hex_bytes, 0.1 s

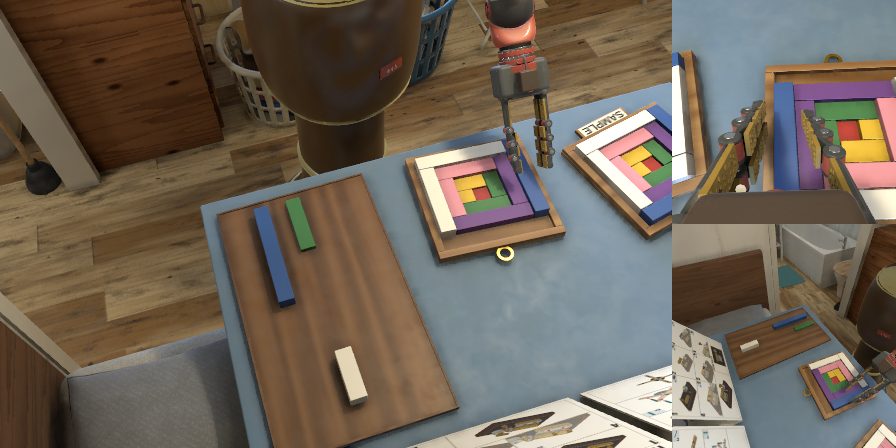R 303 963 762, 15 72 -68, -98 1 -21, 40. Camera 1046, -5 84 55, 100 6 0

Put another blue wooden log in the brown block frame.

800800800800800800B35
